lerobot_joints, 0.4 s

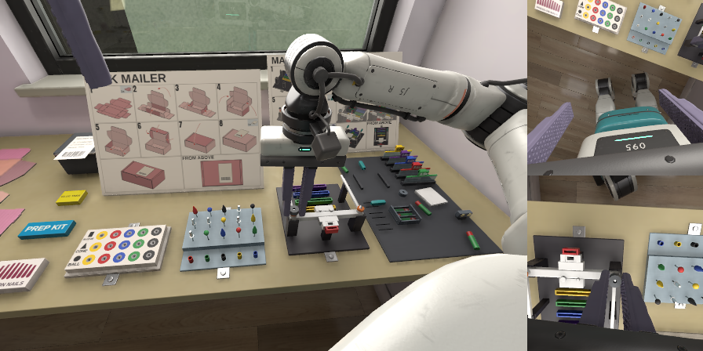R joints 89 63 -73 124 -81 103 95, 362 -263 80, -1 0 -100, 56 83 0, 18. L joints 156 11 -104 76 -27 107 -114, 303 27 386, 0 0 -100, 0 -100 0, 128. Torso joints 223. Base. Head -33 40. Camera 141 -47 418, 64 -42 -64, -55 -84 0
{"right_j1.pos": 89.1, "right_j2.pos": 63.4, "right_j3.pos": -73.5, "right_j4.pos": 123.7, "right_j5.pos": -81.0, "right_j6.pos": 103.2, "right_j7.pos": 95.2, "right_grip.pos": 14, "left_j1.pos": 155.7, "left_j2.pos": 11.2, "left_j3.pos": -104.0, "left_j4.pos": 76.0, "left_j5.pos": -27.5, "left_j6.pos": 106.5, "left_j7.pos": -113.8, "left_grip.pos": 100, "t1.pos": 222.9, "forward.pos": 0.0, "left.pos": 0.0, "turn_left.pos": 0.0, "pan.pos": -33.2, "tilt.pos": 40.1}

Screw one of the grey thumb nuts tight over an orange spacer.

{"right_j1.pos": 90.8, "right_j2.pos": 63.9, "right_j3.pos": -75.5, "right_j4.pos": 124.0, "right_j5.pos": -81.0, "right_j6.pos": 102.1, "right_j7.pos": 149.1, "right_grip.pos": 0, "left_j1.pos": 155.7, "left_j2.pos": 11.2, "left_j3.pos": -104.0, "left_j4.pos": 76.0, "left_j5.pos": -27.5, "left_j6.pos": 106.5, "left_j7.pos": -113.8, "left_grip.pos": 100, "t1.pos": 223.1, "forward.pos": -0.1, "left.pos": 0.0, "turn_left.pos": 0.0, "pan.pos": -33.2, "tilt.pos": 40.0}
